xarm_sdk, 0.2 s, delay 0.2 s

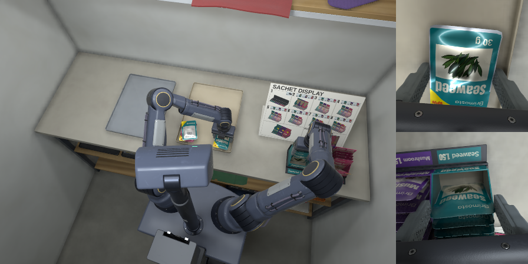R 426 -390 115, -3 -1 -100, -11 99 0, 79. L 439 0 17, 0 0 -100, 2 -100 0, 79. Base. Camera -159 -134 1305, 41 19 -89, 32 -95 -5
right.set_servo_cartesian([425.5, -389.9, 114.9, -179.8, -1.9, -173.7])
right.set_gripper_position(614)
left.set_servo_cartesian([439.3, -0.4, 16.8, 179.8, 0.0, 1.1])
left.set_gripper_position(611)
base.move(0.0, 0.0, 0.0)

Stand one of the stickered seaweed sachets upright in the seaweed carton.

right.set_servo_cartesian([425.4, -390.5, 115.1, -180.0, -2.0, -173.7])
right.set_gripper_position(730)
left.set_servo_cartesian([438.8, -0.5, 47.9, 179.8, -0.1, 1.0])
left.set_gripper_position(568)
base.move(0.1, -0.2, 0.0)
